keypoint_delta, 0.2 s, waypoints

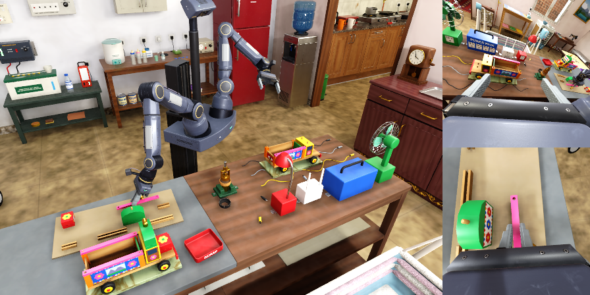R -415 949 1039, -48 85 -22, -42 0 91, 15. L 289 637 1674, 12 40 -91, -92 -31 -25, 110. Base. Camera 995, 0 53 85, 100 0 0

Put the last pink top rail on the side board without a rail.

R500475500494500514506500487 L500500500500500500500500500
